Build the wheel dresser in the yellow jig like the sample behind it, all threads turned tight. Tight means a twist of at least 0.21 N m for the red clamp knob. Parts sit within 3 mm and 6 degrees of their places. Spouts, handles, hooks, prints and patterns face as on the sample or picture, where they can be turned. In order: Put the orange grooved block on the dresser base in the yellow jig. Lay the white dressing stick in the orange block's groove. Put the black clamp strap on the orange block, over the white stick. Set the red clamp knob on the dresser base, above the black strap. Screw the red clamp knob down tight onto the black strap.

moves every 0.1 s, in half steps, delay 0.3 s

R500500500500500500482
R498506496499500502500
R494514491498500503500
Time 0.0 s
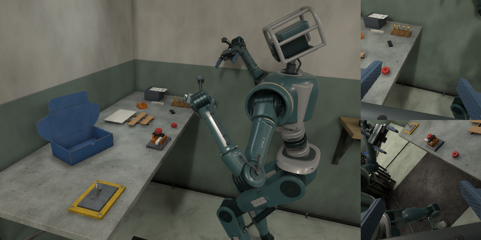C523 R569567609455550426435538566110e641598647 L527589506511533594598513484110e560621416

R490530482496502510500
R486550474493504515500
R489572469494506517500
R494588468493508519500
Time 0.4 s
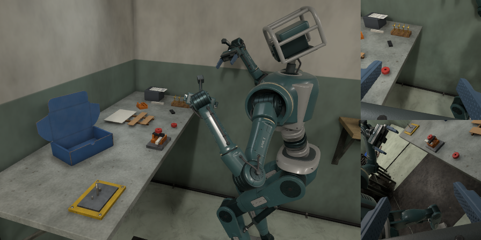C523 R568569608454548426434538565092e641599646 L527589506511533594598513484110e560621416

R508592472495510518500
R524590477498510515500
R541578484502512511500
R559562490505514508500e610524458
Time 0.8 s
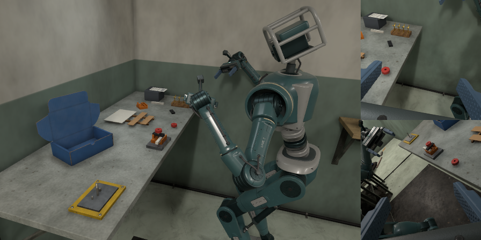C523 R566585601444538426433533567092e651612643 L527589506511533594598513484110e560621416

R575544498508514503500e597534445
R588528507510516499500e590536434
R596512516512520496500e585530431
R599500523515522491500e567524436
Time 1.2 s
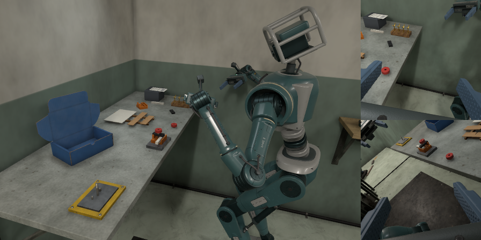C523 R576600599434534433438526574092e673621636 L527589506511533594598513484110e560621416

R595492530518524487500
R589490535517526485500
R583492541515526481500e532496473
R576494544514524478500e529482488
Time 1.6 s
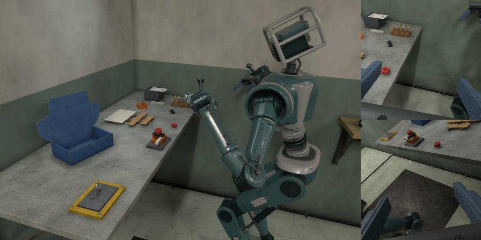C523 R596601603426543448451519585092e691628622 L527589506511533594598513484110e560622416

R565496544512524477500e521482497
R554498542511522479500e513484501
R541500536508518484500
R527502524505512489500
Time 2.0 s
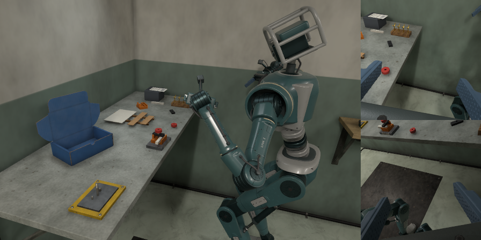C523 R613600611425558468470513595092e698628615 L527589506511533594598513484110e560621416

R515502514503506492500
hold
hold
hold
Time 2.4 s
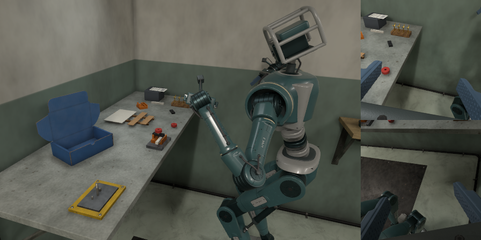C523 R621600618428567481482510598092e700625615 L527589506511533594598513484110e560621416

R500500500 B501501502
B505505510
B511512521
B517519533
B523525543
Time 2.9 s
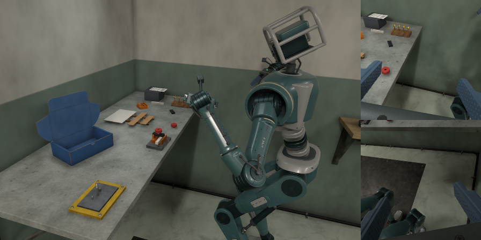C523 R621600618429568481483510598092e700625615 L527589506511533594598513484110e560621416

B527529552
B530533558
B531536563
B532537565
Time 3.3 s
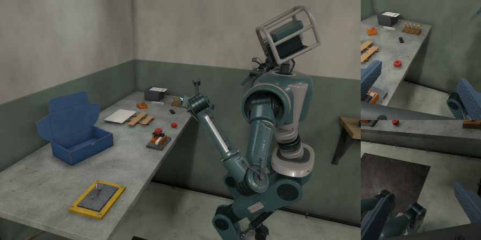C523 R602600615431568474474510596092e681625619 L519589494503533594599513493110e560621407

B532537565
B531536562
B529533557
B526529551
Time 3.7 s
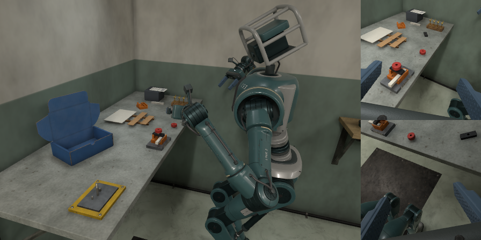C523 R566600602437568462457510590092e643625621 L505589468485533593599513511110e562621390

B522523542
B516517532
B510511521
B505505509
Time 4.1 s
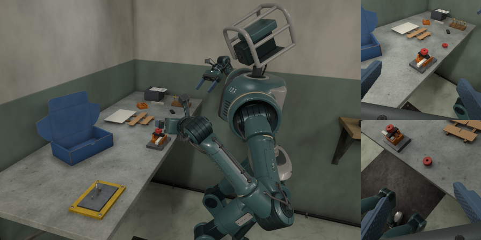C523 R533600584444568452442510581092e606625616 L497589442469533589595513528110e567621375

hold
hold
hold
hold
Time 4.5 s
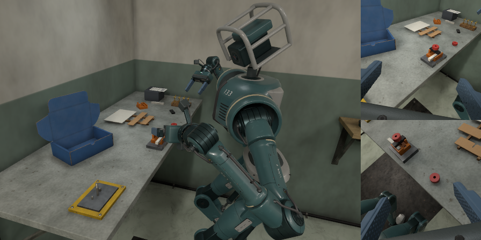C523 R522600575448568448436510577092e592625612 L496589431463533587593513534110e570621369

hold
hold
R493504507
R483508515
R466514531502502501500
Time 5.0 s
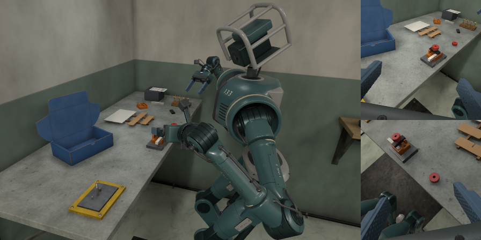C523 R522600575448568448437510577092e593625612 L496589432464533587593513534110e569621369

R452522545503504499500
R439528558504506500500
R432532566504506500500
R428532568504506500500
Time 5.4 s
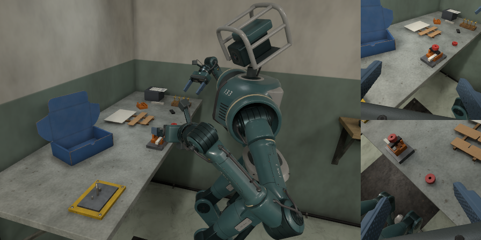C523 R518601579447568449437509577092e592624612 L496589431463533587593513534110e569621369

R426532567504506500500
R426532567503506502500
R428532568503508502500
R428532568504508500500
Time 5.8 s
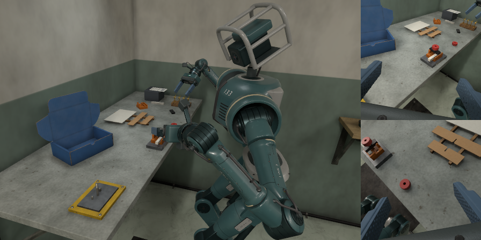C523 R504608592446569452440508579092e589621616 L496589431463533587593513534110e569621369

R428530568504506500500e471450527
R427530570503506502500
R429530566503506502500
R443524552503506502500
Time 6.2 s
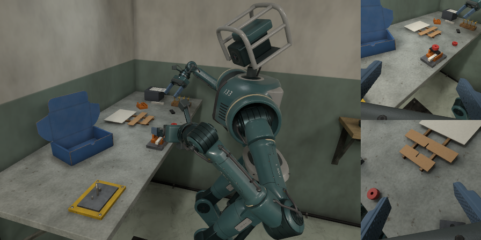C523 R489615606444570456443506582092e584614620 L496589431463533587593513534110e569621369

R458516540503504502500
R466512531e480446513
R466512531502504501500e478442512
R468512534e471474505
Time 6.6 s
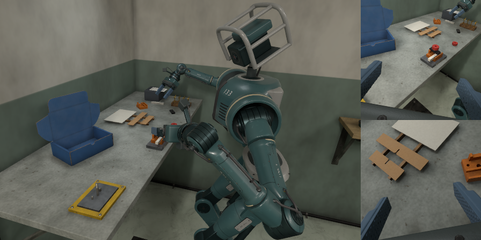C523 R474621619442571460446504584092e577602625 L495589431463533587593513534110e569621369

R468512534502504501500e464520496
R468516532503504499500e454548490
R467518529e449548487
R465516530503504499500e448538485
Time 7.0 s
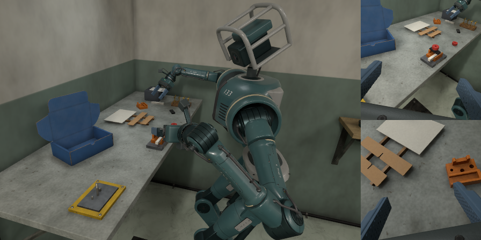C523 R467624626441571462448502585092e572593627 L496589431463533587593513534110e569621369

R456518539
R453520544502504501500
R462516533502504501500
R477510521
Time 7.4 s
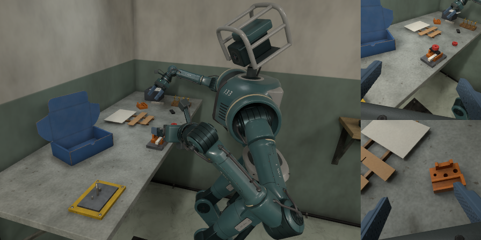C523 R460627632440572464450501586092e561602624 L496589431463533587593513534110e569621369

R491504511
hold
hold
hold
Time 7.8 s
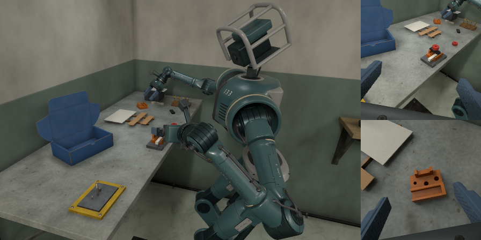C523 R452631639439572466451500587092e549605621 L496589431463533587593513534110e569621369

hold
R498500499500500500494
R492506497
R483512494
R468522487501500498500
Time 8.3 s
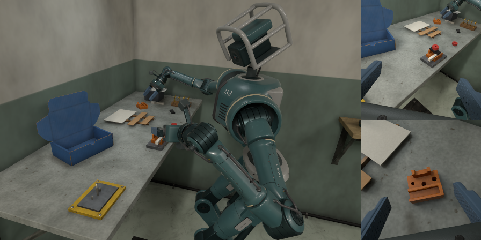C523 R452631640439572466452500588092e549605621 L496589431463533587593513534110e569621369

R460530484
R466534486
R478534490
R487534494
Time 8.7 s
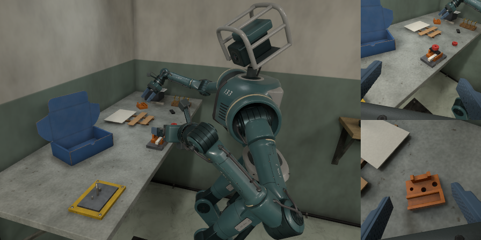C523 R447634637440572466451500587086e545606619 L496589431463533587593513534110e569621369

R490532496
R493526496
R497516498
R498508499
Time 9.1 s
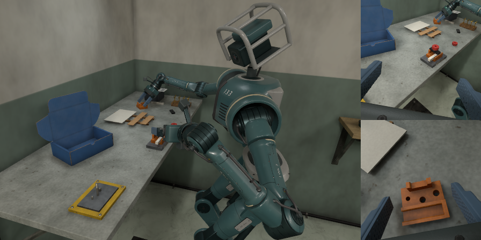C523 R442641636439572467452500588086e540608616 L496589431463533587593513534110e569621369

R500502500
hold
R500500500500500500469
R500500500
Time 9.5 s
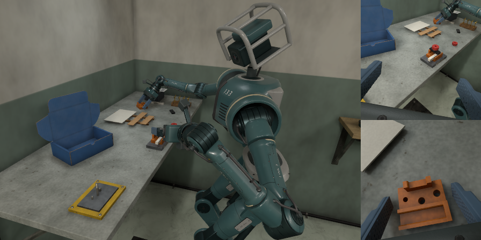C523 R441645635439572467452500588086e539609615 L496589431463533587593513534110e569621369

hold
hold
hold
hold
hold
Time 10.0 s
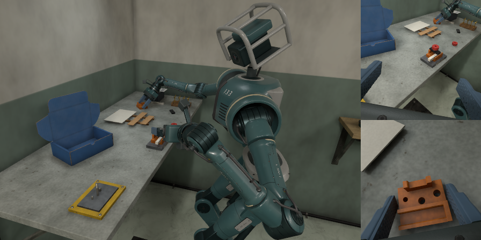C523 R441645635440572467452500588066e539609615 L496589431463533587593513534110e569621369

hold
R500492500
R499482497
R499468483500504500500
R500460467500508500500
R502458442501512503500
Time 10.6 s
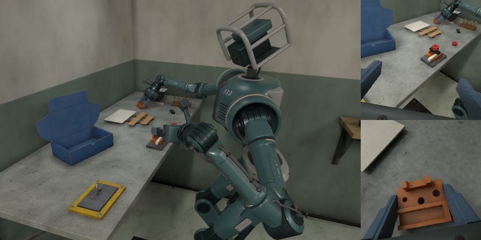C523 R441644635440572467452500588063e539609615 L496589432463533587593513534110e569621369

R503460421499514502500
R504464408500516500500
R502466404500518500500e526502507
R502470400499518502500
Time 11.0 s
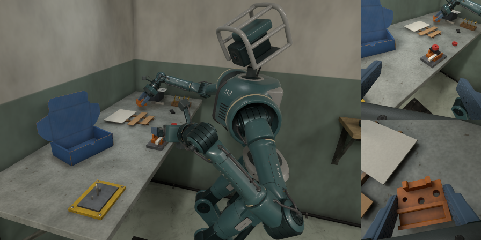C523 R442636626437572471458499591063e545609618 L496589432464533587593513534110e569621369

R502468400497520501500
R502468400497520501500
R501468401499518502500
R503468402500518500500
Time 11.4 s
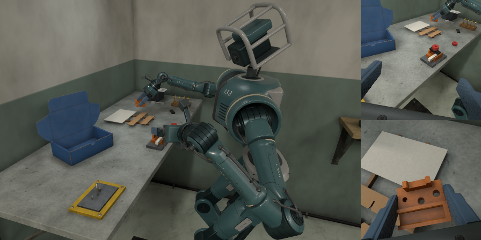C523 R443629605434572480471499596063e552609620 L496589432464533587593513534110e569621369

R503468402498520499500
R503468402498520499500
R503470402500518500500
R502472411499518502500
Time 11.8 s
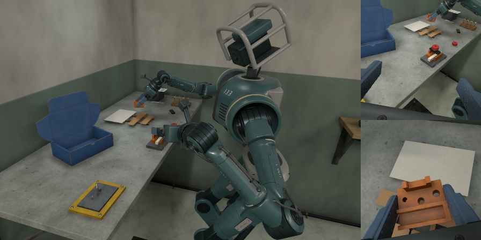C523 R444623584432572490485499599063e547611618 L496589432463533587593513534110e569621369

R504476424499516502500
R503484447498510499500
R502490468498506499500
R500496486
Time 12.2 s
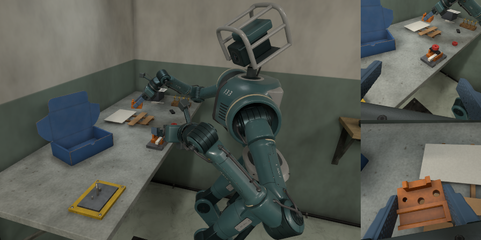C523 R444617564431572499499500600063e534614609 L496589431463533587593513534110e569621369

R500498496
hold
hold
B500501502
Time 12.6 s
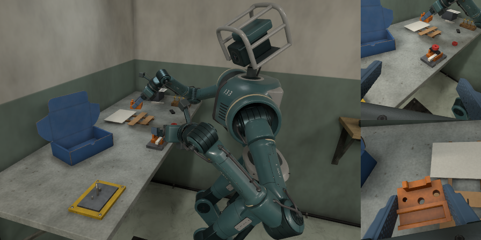C523 R445615558431572502503500600063e527615604 L496589431463533587593513534110e569621369

B502506507
B504513514
B506520522
B508526528
R501498498502500501500 B510531533
B510534536
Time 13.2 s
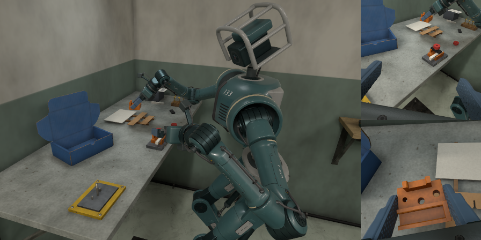C523 R443615553431572500500501600063e524615601 L496589428462533586592513536110e571621367

B510535538
B510534538
B510532536
B509529532
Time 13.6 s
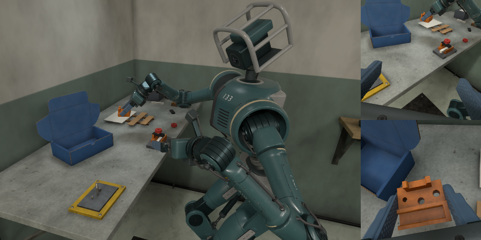C523 R433615527431572494491500600063e509615582 L498589407454533582589513545110e578621354

B508525527
B506519521
B504512514
hold
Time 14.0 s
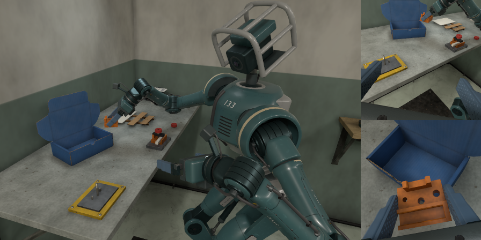C523 R425615497432572487480500598063e495615560 L502589385445533577583513554110e588621341

hold
hold
hold
hold
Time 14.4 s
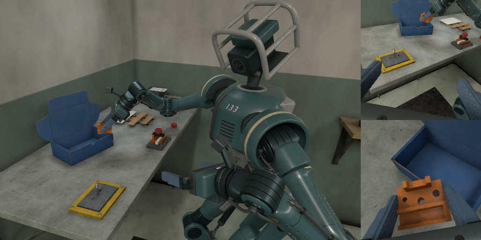C523 R423615485433572484476499597063e490614551 L505589376442533574581513558110e593621335

hold
hold
R502498489500502500500
R506496475500506500500
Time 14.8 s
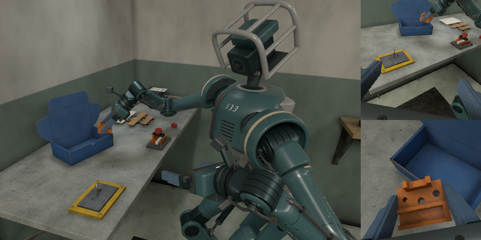C523 R423615485433572484476500597063e490615551 L505589376442533574581513557110e593621336

R511496450500512500500
R515496429500516500500e458482443
R518496409500520500500e448458433
R520498399500522500500e445446422
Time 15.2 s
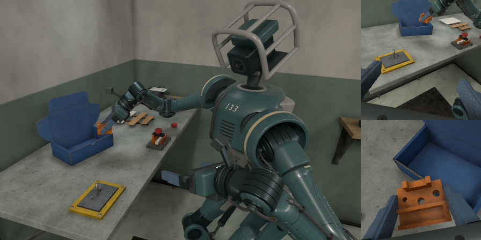C523 R424614482432572486479500598063e489615549 L505589376442533574581513557110e593621336

R523502394500522500500e449444408
R523506394500522500500e458442402
R522510395497522501500e469442397
R522514395497524501500e478440389
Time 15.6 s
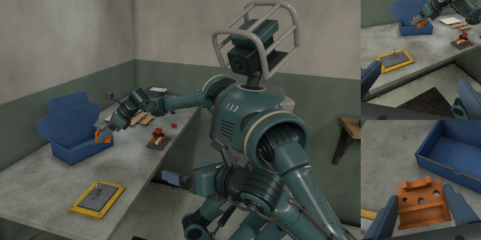C523 R428614462431572496494499600063e478608534 L505589376442533574581513557110e593621336

R524518396498524499500e489442386
R524520399500522500500e502444382
R522520407500520500500e512450392
R517520421500516500500e520464406
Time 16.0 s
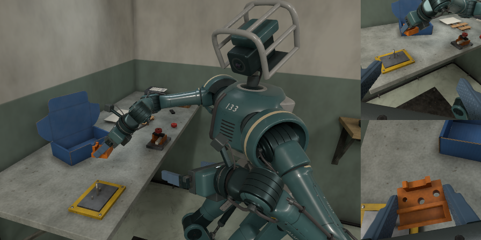C523 R433617439431572509512500599063e472595512 L505589376442533574581513557110e593621336

R514514445498512499500e519480434
R509508468497506501500e511484460
R504504486
R500500496500500500500
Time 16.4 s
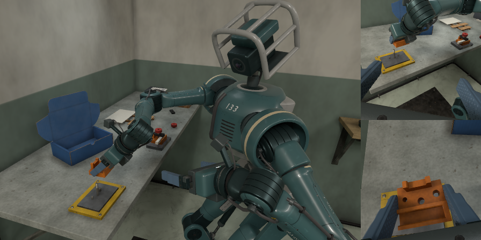C523 R437622421433572519526499597063e474585488 L505589376442533574581513557110e593621336

hold
hold
R495504497
R488508492500502500500e504492490
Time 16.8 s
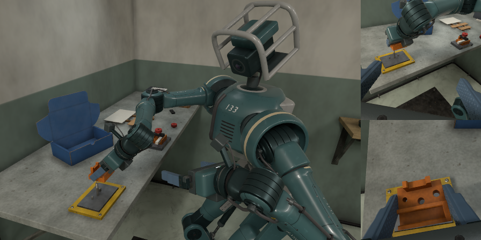C523 R438622418433572520528500596063e476583483 L505589376442533574581513557110e592622335

R484514488e506488480
R485516486500502500500e507494481
R491518492
R496518495
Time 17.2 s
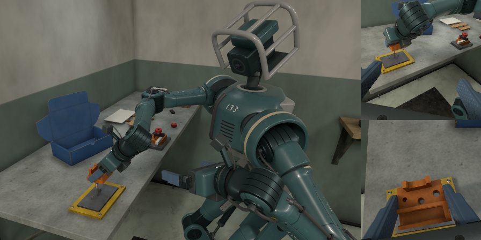C523 R436624417434572520529500596063e476583482 L505589376442533574581513557110e592621336

R498520499
R500526500
R500532500
R500538500
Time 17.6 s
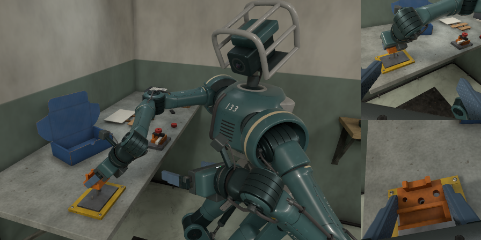C523 R434628415434572521529500596063e477583479 L505589376442533574581513557110e593621336

R502536501
R502532501
R501526498
R500520500
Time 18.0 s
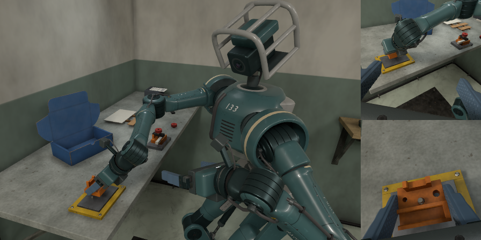C523 R434635415434572521530500596063e478587479 L505589376442533574581513557110e593621336

R500516500
R500510500
hold
hold
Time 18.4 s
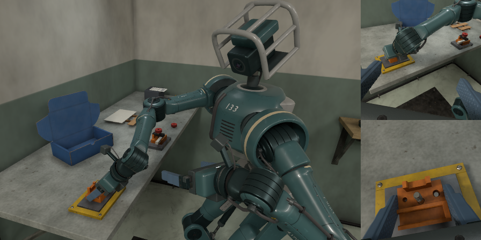C523 R434641415434572521529500596063e478590478 L505589376442533574581513557110e593621336

R500506500500500500515
hold
hold
hold
R500496500
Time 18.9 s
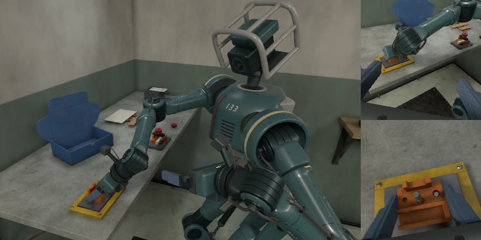C523 R434641415434572520529500596068e478590478 L505589376442533574581513557110e593621336

R500488500
R500470500
R501452503
R502440515500502500531
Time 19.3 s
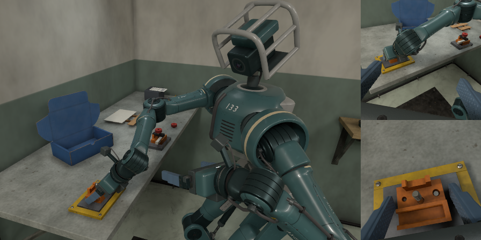C523 R434641415434572520529500596078e478590478 L505589376442533574581513557110e593621336

R505434534
R508440558500504500500
R513452580500506500500e477462573
R515466595500506500500e480452587
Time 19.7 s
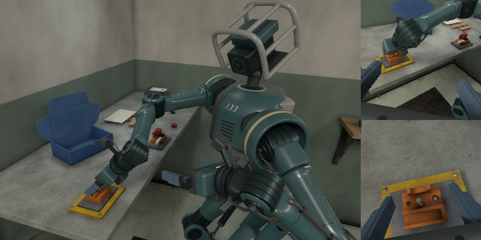C523 R435632417434572521530500595084e477586480 L505589376442533574581513557110e593621336

R516478605499508497500e487444591
R515488610499510497500e495446594
R514494611501510498500e501456595
R513500613501510498500e505476596
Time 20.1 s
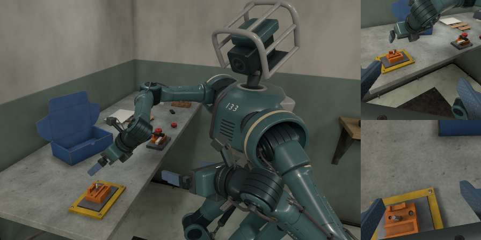C523 R437621432434572522533501595109e472577495 L505589376442533574581513557110e593621336

R513504613501512498500e510490596
R513506613500514500500e515496595
R514506611502514501500
R514506611503514499500
